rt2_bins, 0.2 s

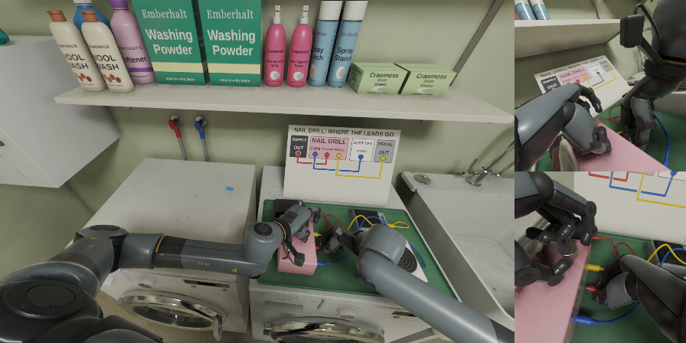R 480 -80 29, -24 42 -88, 96 -1 -27, 0, tips 21 42 123, 25 65 123, 6 44 75, -13 41 67. L 505 -28 98, 34 -46 -82, -87 18 -46, 15, tips 18 -24 106, 26 -68 109, 6 -44 75, -13 -41 66. Base. Camera 128 27 629, 71 23 -66, 31 -95 0

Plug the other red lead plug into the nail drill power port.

0 127 128 128 128 128 128 255 128 128 128 128 128 128 128 128 128 128 128 128 128 128 128 128 128 128 193 128 128 128 128 128 128 128 128 128 128 128 128 128 128 128
